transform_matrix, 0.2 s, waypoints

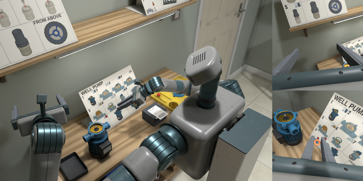R 561 18 1008, 56 55 -62, 70 -71 0, 22. L 411 480 1396, 92 -26 -28, -28 -96 -3, 128. Base. Camera -288 668 1939, 58 -54 -61, -68 -73 -1
right matrix: 0.440 0.705 0.557 0.561 0.435 -0.709 0.555 0.018 0.786 -0.002 -0.618 1.008; gripper: 0.022
left matrix: 0.264 -0.280 0.923 0.411 -0.108 -0.959 -0.261 0.480 0.958 -0.031 -0.284 1.396; gripper: 0.128
base: 0.000 0.000 0.000

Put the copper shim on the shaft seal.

right matrix: 0.388 0.775 0.499 0.551 0.474 -0.632 0.613 0.085 0.790 -0.001 -0.613 1.026; gripper: 0.019
left matrix: 0.263 -0.281 0.923 0.411 -0.109 -0.959 -0.261 0.480 0.959 -0.032 -0.283 1.396
